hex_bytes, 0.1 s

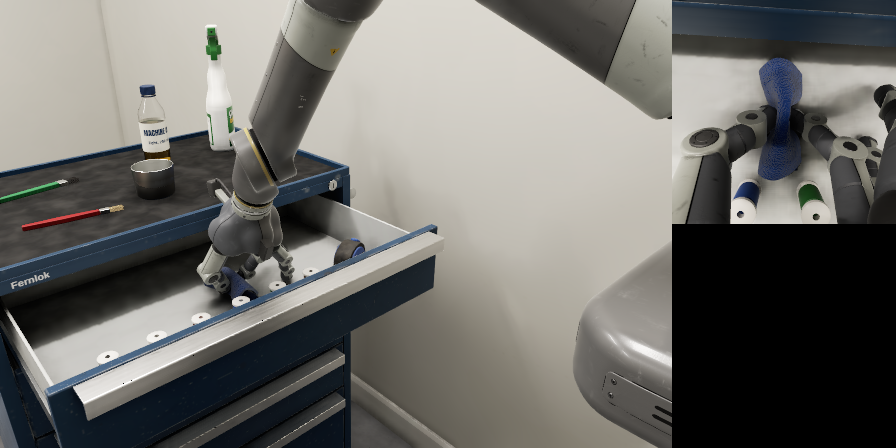R -183 483 841, -29 90 33, 75 0 66, 3, tips 0 -17 177, 30 95 176, 0 9 179, -30 95 176. Camera 515, -1 41 91, 100 1 0

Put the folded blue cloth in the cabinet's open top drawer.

7F67F5809800800800FFF8007F38008008237EF80080D80D8008247EF
